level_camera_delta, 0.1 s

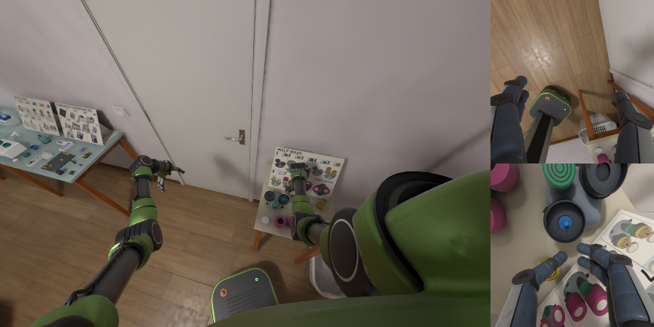R 289 933 490, -12 98 19, -49 -22 84, 13, tips 0 -16 146, 12 15 146, -12 15 146. L -419 802 506, -1 100 4, 63 -3 78, 126, tips 0 75 145, 12 -74 147, -12 -74 147. Base. Camera 1832, 0 79 62, 100 0 0

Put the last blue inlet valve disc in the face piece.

R526512510517541491499t500500500i500500500m500500500 L500500500 B500500500
